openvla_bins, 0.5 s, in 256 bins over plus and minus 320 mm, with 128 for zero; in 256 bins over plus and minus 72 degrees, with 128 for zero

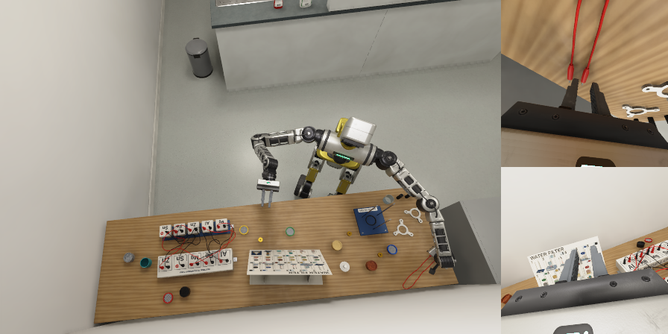R 76 186 1310, -13 96 -24, -99 -11 10, 23. L 1053 499 1519, 38 13 92, -62 -70 36, 23. Base. Camera 2467, -5 -42 -91

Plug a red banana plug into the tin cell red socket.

128 128 128 128 128 128 53 132 130 139 128 128 128 54 128 128 128
